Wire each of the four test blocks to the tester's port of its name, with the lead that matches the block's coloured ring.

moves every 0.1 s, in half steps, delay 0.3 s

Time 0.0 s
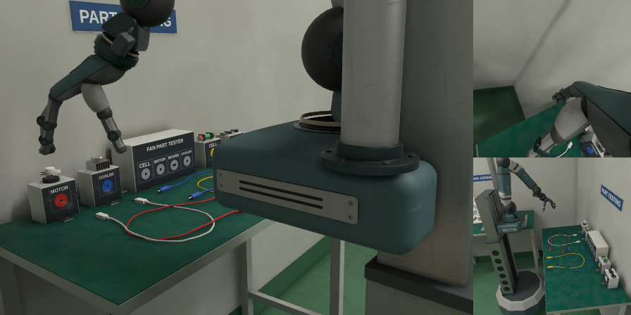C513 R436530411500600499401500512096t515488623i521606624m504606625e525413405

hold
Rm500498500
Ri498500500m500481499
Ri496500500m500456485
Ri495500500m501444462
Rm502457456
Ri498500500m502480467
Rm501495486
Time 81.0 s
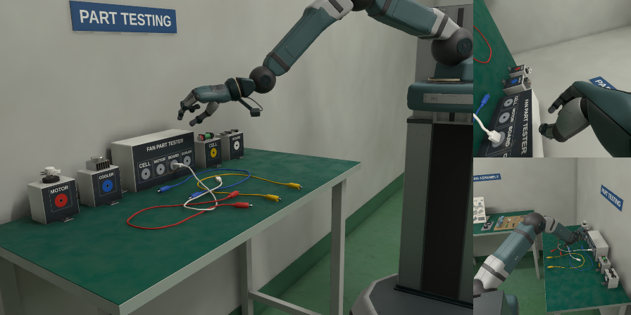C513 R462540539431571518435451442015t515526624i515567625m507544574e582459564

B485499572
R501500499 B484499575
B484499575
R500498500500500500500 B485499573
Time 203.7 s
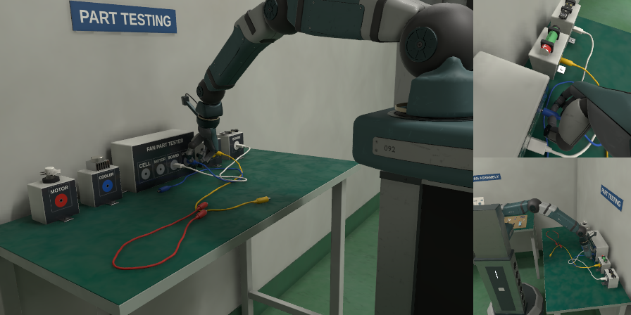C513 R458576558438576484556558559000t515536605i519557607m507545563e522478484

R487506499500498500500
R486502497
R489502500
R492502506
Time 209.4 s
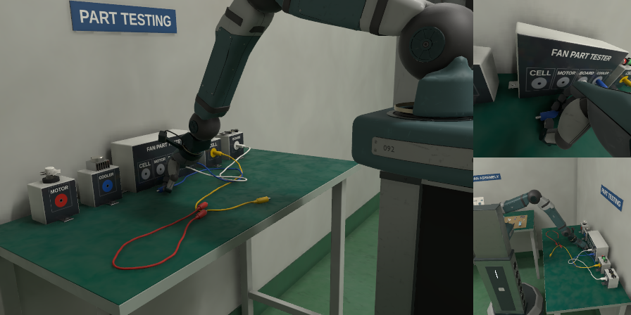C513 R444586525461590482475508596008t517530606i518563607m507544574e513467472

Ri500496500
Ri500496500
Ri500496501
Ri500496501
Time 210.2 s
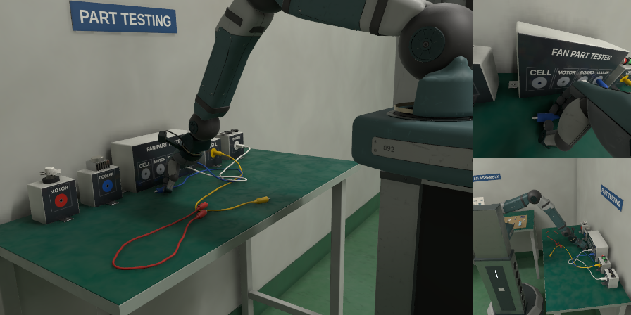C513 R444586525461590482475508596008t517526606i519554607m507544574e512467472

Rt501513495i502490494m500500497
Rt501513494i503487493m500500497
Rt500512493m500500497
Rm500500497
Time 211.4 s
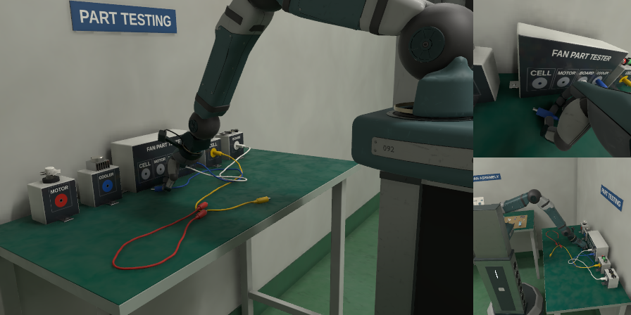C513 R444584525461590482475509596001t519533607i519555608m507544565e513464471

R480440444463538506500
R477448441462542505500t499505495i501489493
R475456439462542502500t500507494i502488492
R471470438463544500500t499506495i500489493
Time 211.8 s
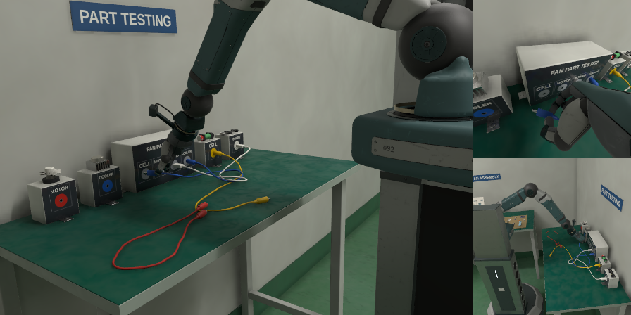C513 R440570515452583472496530595002t518533607i520555608m507545563e515453464

R470480439465546499500t500507495i499488493
R470488442467544496500t500507495i502487492
R471492447473540493500t500503497i500491495
R477496455479532493500
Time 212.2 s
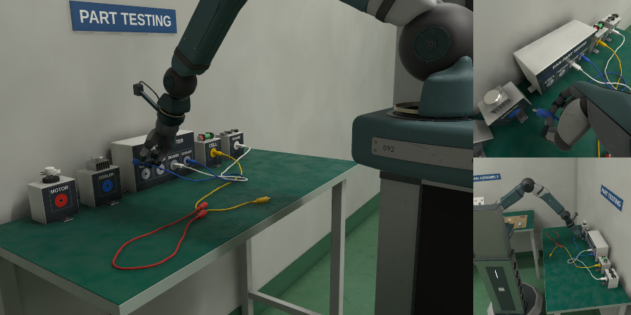C513 R434562501440574468526555579002t518533607i521555608m507545563e513448457

R483496469486524494500
R489498480491516497500
R493498487496508499500
R497500492
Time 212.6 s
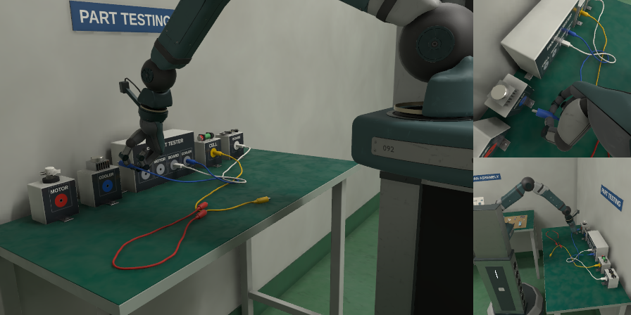C513 R429561492436571472546565560002t518533607i520555609m507545563e510449452

hold
R500500500500502500500
hold
hold
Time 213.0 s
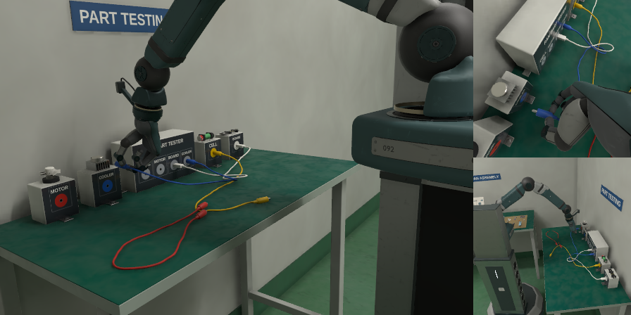C513 R428561490435571473549566557002t518533607i520555609m507545563e509449452

R493522507499504499500
R486544514497508500500
R480554517497512500500
R480550517497512500500
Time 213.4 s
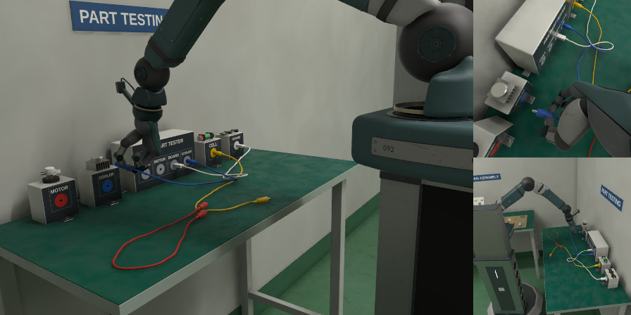C513 R427562491435571474550566556002t518533607i520555609m507545563e508451452

R479546519497510500500
R480538520497508500500
R487522513
R496506504500502500500
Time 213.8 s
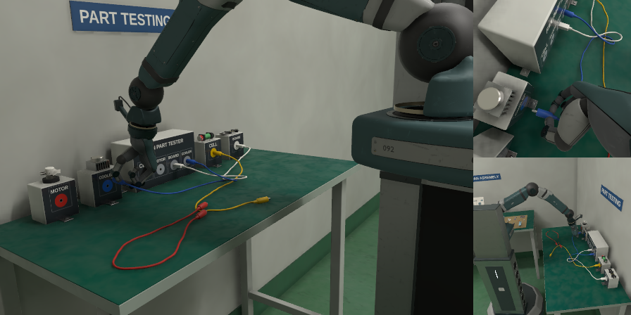C513 R423574495433571477555567550002t518533607i520555609m507545563e503462455

hold
hold
R499500501503502506500
R496500501504502510500
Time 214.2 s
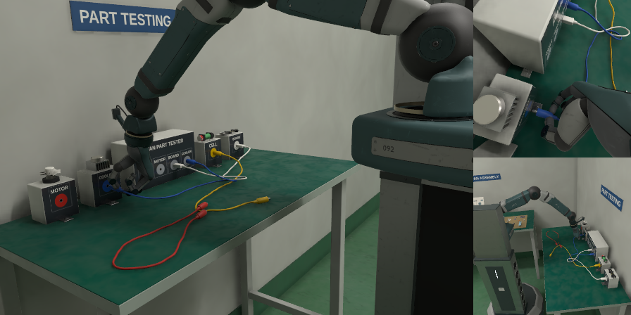C513 R421576497433571478556568548002t518533607i520555609m507545563e502466456

R493500504504502507500
R492500506
R492500506
R496502504
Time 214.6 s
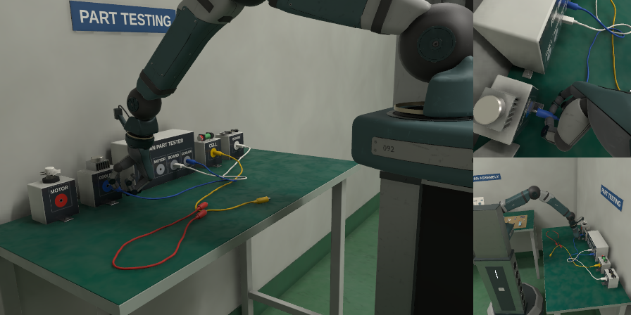C513 R420576497430568481553569549002t518533607i520555609m507545563e502465456

R497502503t501503497i501490494
R494502503t502505496i501489493
Rt502507495i500488492
R493496504t502508494i498487491
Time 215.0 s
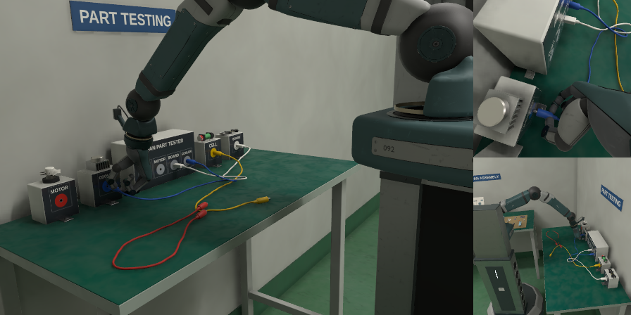C513 R419577498429568481553569549002t517533607i521555609m507545563e502466457

Rt503509494i502486491
R494498506t503511493i503485489
Ri503485490
hold
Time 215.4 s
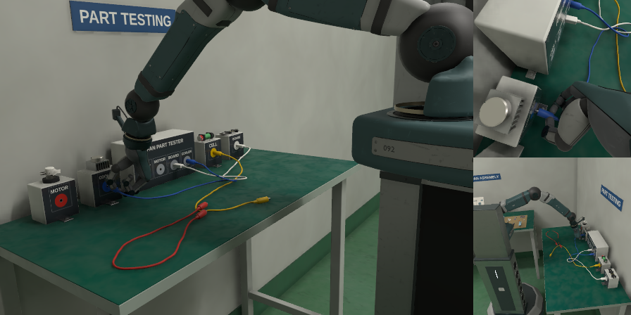C513 R418577498429568481553569549002t517533607i519555608m507545563e501467457

hold
hold
hold
hold
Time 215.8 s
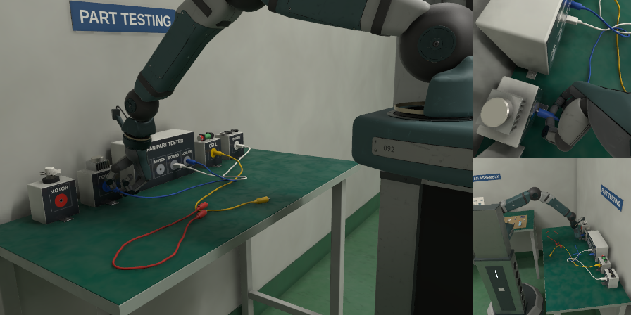C513 R418577498429568481553569549002t517533607i519555608m507545563e501467457

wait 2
R496498504t504517489i505480484
R494498509t504520486i506477481
R492498511500502500500
R490498513
R487498513
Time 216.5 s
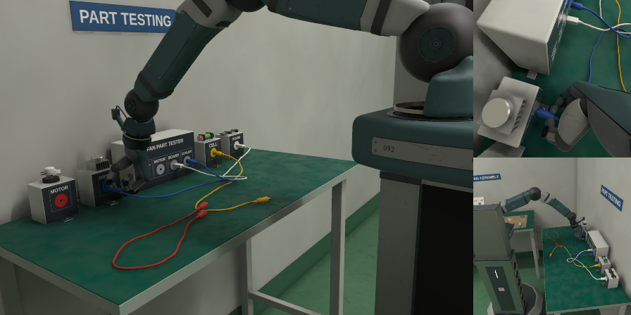C513 R418577499430568481553569549002t517533607i519555608m507545563e501467457

R486498511
R486496509
R489496506t505521486i505477482
R490496510
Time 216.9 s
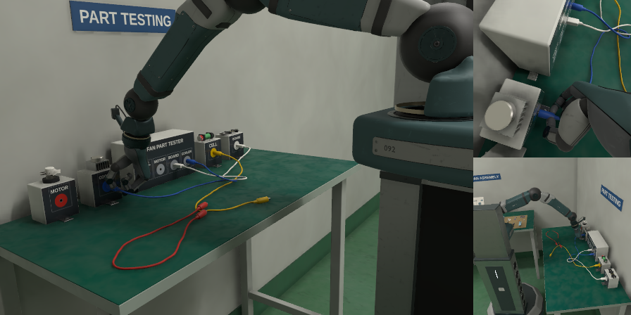C513 R417576500429568481553569549001t515534607i519555609m507545563e501469457

R493496513
R494500514500502500500
R492504514
R490506510
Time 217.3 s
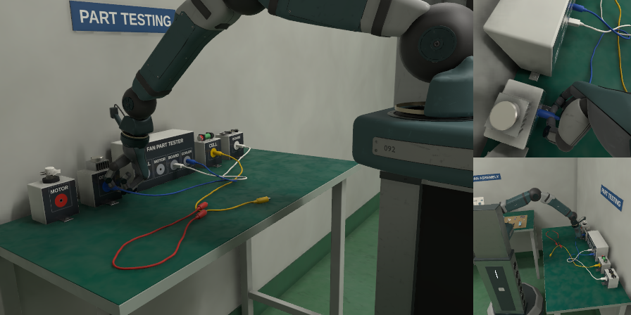C513 R417576500430568481554569549001t515534607i519555609m507545563e501469457

R489508509500500500500
R486506506
R484502504500500500500
R487502507
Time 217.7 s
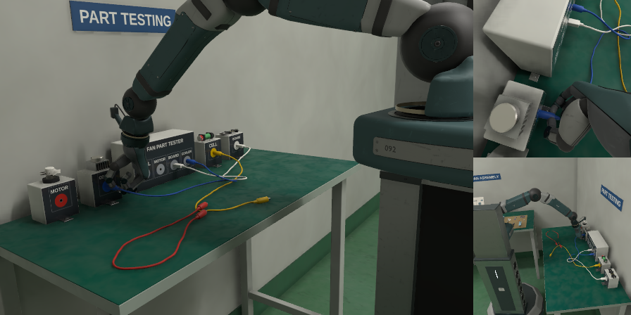C513 R417576500429568481554569548001t514534607i519555609m507545563e501469457

hold
R490502510
hold
hold
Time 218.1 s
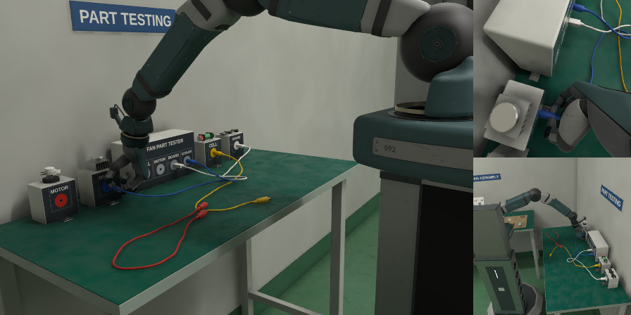C513 R417576500429568481554569549000t513534607i519555609m507545563e501469457

R494500506t503511495i502487492
R497500503t500499500i500499500
Rt500498500i500502500
R497502500t500495501i499504500
Rt501491501i499512499m500499503
Rt502490501i498511499m500499506
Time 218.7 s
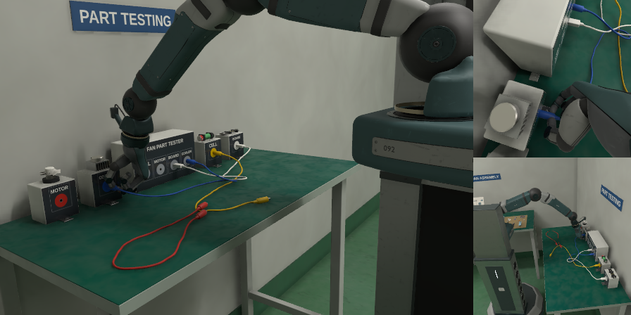C513 R417576500429568481554569548002t513534607i519555609m507545563e501469457

Rt504495499i499507499
Rt503502498m500500506
Rt502504499m499500506
Ri500499500
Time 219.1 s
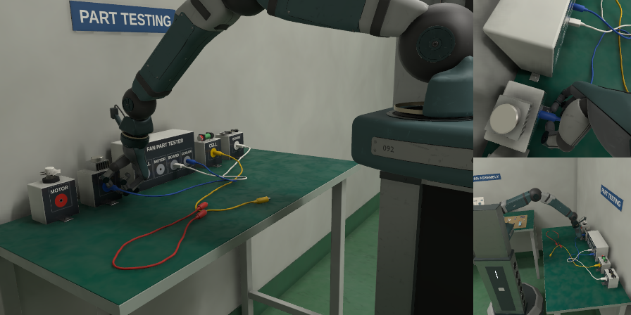C513 R416576501429568481554569548016t514524608i518566608m507544567e501469457

R503496500t500497500i499503499
R517480506500502500500
R534462511t500497500m500500501
R554442502506490500500
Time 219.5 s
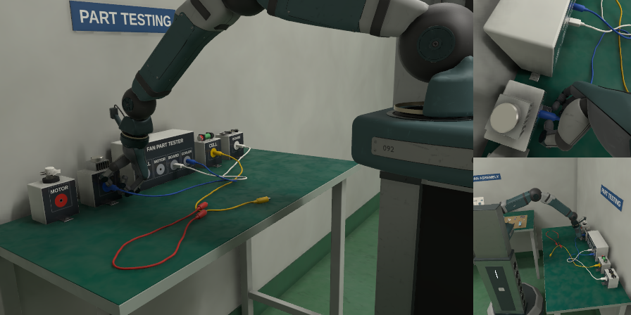C513 R416576500429568481554569548013t517527606i518567608m506543573e501468457

R566436489511476500500
R562452485517460500500
R548474488524446498500
R538486490528442500500
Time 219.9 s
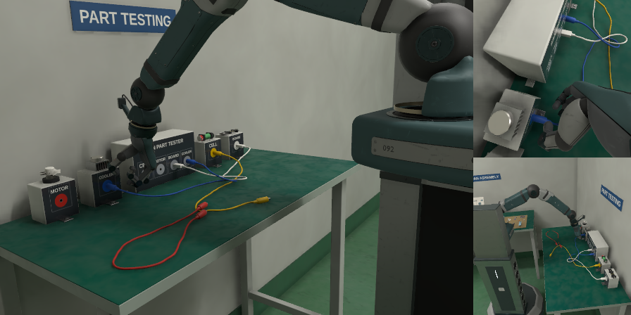C513 R425567501430569480551568553018t517524606i517570607m506543574e508454456

R535488490533442501500
R535490490537444502500
R535492490540446505500
R534494488544450507500
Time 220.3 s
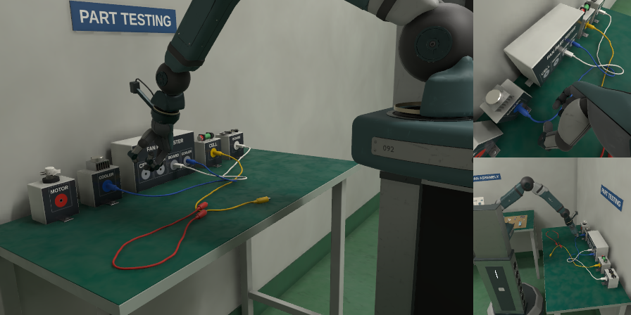C513 R436561498440573468524555580018t517524607i517570607m506543574e515444455

R531496486547454509500
R531498486550458509500
R530500487552462509500
R531502486554464508500
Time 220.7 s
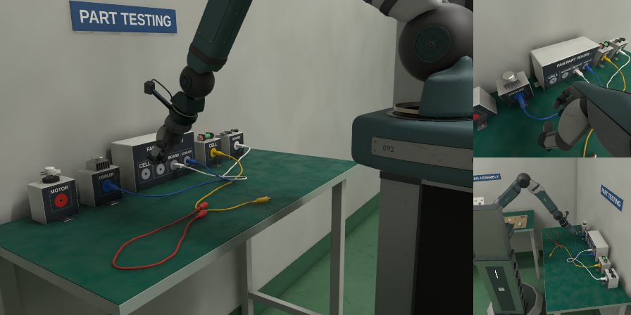C513 R444560496450581471487526596018t517524607i517570607m506543574e519439453

R530502484557466505500
R530504484558468501500
R531508483558468492500
R534514483555470484500
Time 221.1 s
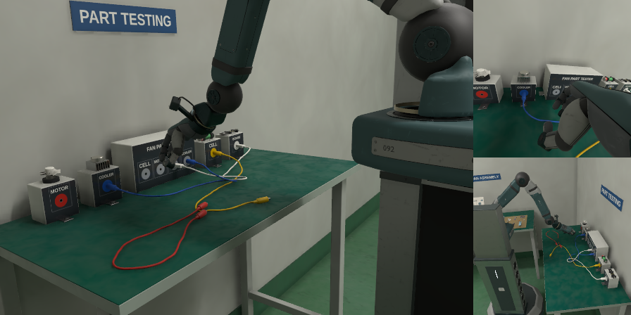C513 R451560494450586491459486590018t517524607i517570607m506543574e520439454

R534518483552470475500
R530524484544470464500
R528530486534468454500
R525532486524468447500
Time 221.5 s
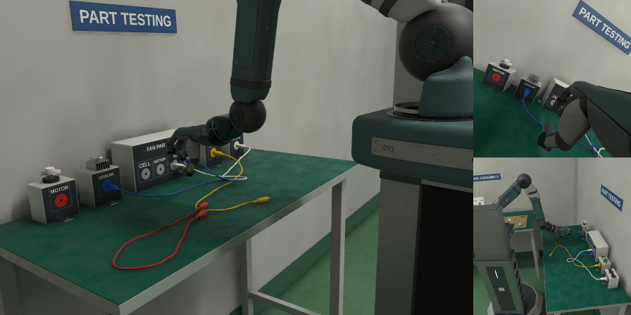C513 R460562491458589521434455560018t517524607i517570607m506543574e517443455

R525534488515468445500
R523532491511468449500
R518528493508470455500
R514522494504476465500
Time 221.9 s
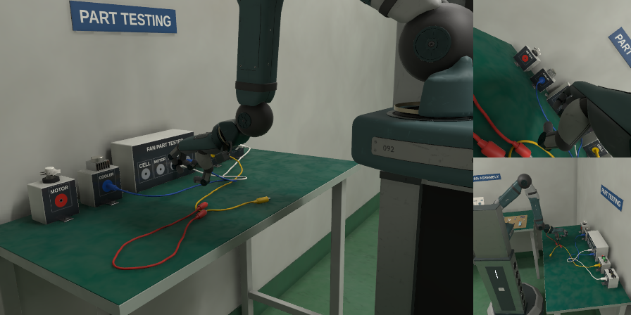C513 R466569489483593532412471537018t517524607i517570607m506543574e518441454

R511516494503482475500
R507510496501488484500
hold
R500500500500498497500
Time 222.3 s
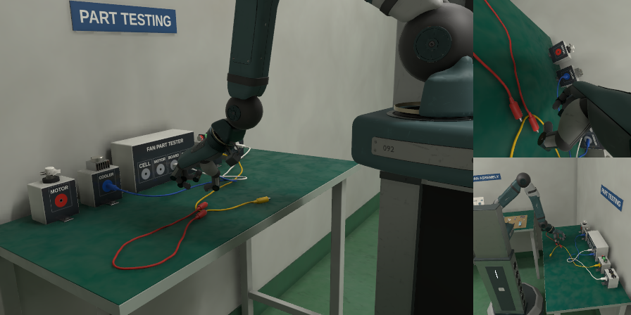C513 R471575488505593536401498517018t517524607i517570607m506543574e518440453

hold
hold
R507508515499506501500t500502500i500499500
R514516531497512503500t501506498i501495498m500500499
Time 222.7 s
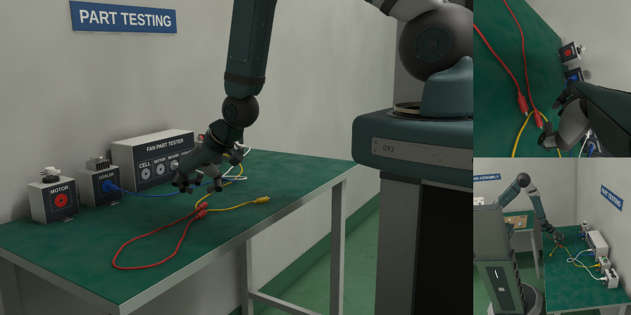C513 R472575487508593537401504512018t517524607i517570607m506543574e518440453

R517520537496514501500t500503500i500497501m501500500
R516518538497512500500t501508497i501492497m500500498
R516518535497512500500t500499501i500500501m500500501
R516518535499512501500t500505499i501494498m500500499
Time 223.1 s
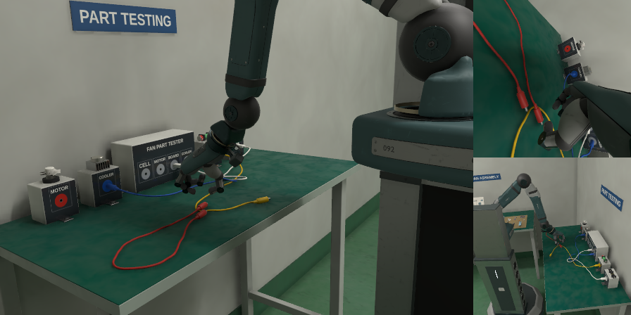C513 R474578491509593535402503518014t517527606i517567606m506543574e518443457

R510524524499508501500t500497502i500503502m500500501
R504528510
R500520500
R499510493500498500500t500498500i499502500
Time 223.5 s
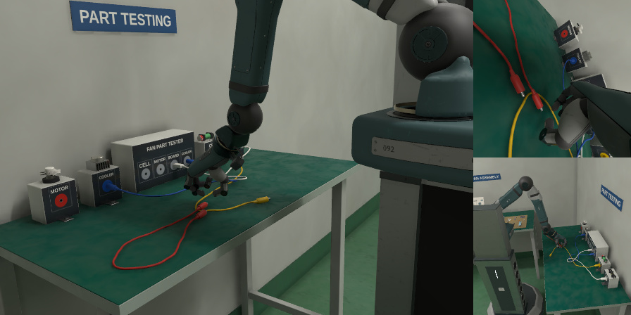C513 R477582499512594532404503526008t517530605i518563606m506543573e518447462

R493504482500496500500
R487504473500494500500
R484502470500492500500i500501501
R486502469500492500500
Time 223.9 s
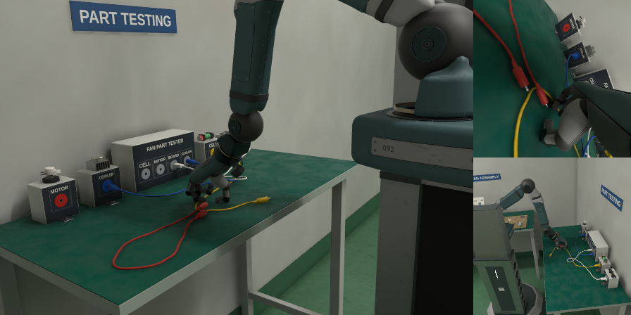C513 R477586498512594532404503526012t517528606i517566607m506543574e516449462

R486502469500492500500
R486502472500492500500
R490502479
R496502487499496499500
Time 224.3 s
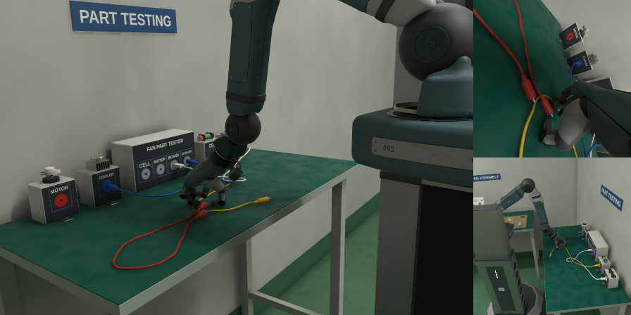C513 R474586492510594533402503521013t517527606i517567607m506543574e514449459

R497504494i500501501
R499506499
R501506499500500500500
hold
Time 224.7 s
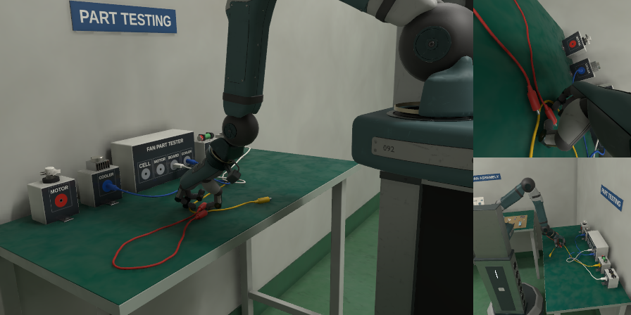C513 R472586489509594533402503518013t517527606i517566607m506543574e513449457

Ri500502502
Ri499502502
R501504499
R503502491500498497500
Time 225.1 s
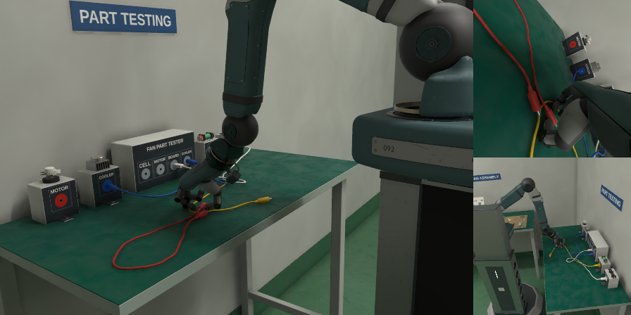C513 R472586489508594533402502518013t518527606i517566607m506543574e513449458

R506498486i499502502
R506502491
hold
R503506500
hold
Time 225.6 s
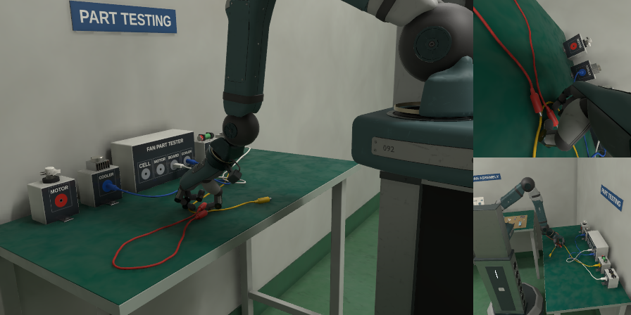C513 R472585487508594533402503517013t518527606i517568608m506543574e513448457

Ri500500501
hold
Rt500505500i501495500
Ri501494500
Rt500504500
Ri501495500
R503504500i501495500
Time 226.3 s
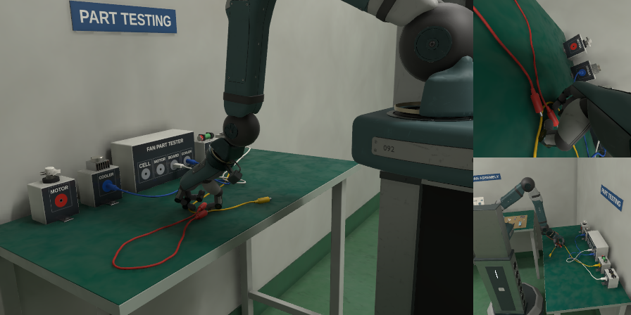C513 R472585487508594533402503517011t517529606i517567608m506543574e513448457

Rt500501500i500495500
Rt500502500i500495500
Rt500503500i500495500
Rt500503500i501495500
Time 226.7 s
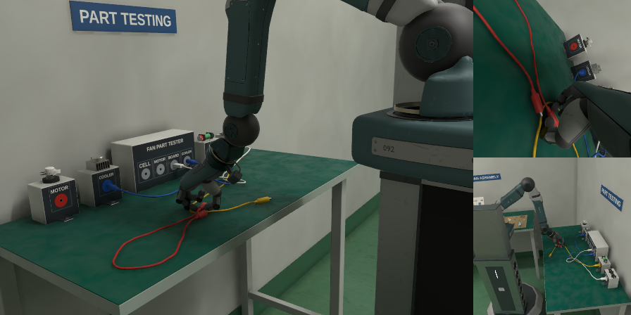C513 R472586487508594533402503517006t517532606i518562608m506543574e513448457

Rt500499500i500499500
Rt501504497i501494497m500500499
Rt501510494i502489494m500500497
Rt502514492i503486492
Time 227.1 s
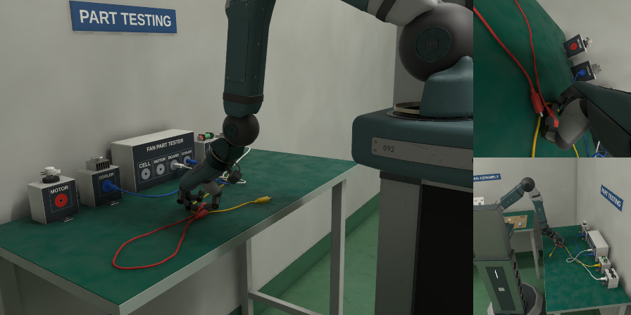C513 R472585487508594533402503517002t517534607i518559608m506543574e513448457

Rm500500497
Rm500500497
Rm500500497
Rm500500497
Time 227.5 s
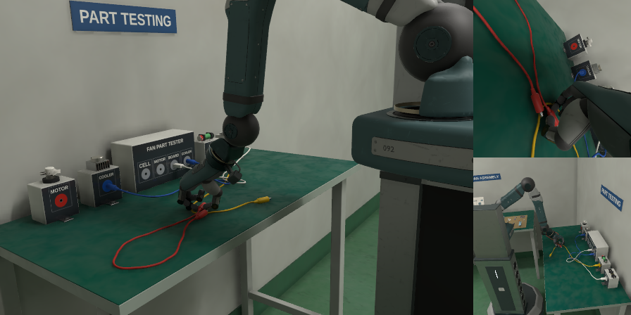C513 R472586487508594533402503517001t518535606i518558607m506543571e513448457

Rm500500497
hold
Rm500500497
hold
hold
